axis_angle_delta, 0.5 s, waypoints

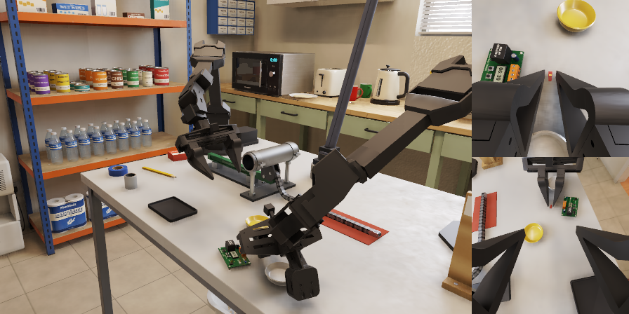R 432 22 978, 7 72 -70, 98 -16 -7, 66. L 451 170 861, -25 -64 -73, -93 36 1, 14. Camera 915 603 1256, -63 -71 -31, -75 66 2

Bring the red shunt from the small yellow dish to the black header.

right position: 0.0 0.0 0.0
left position: 0.2 0.0 0.0; rotation: -0.25 -0.40 0.88 0.6; gripper: 0.0
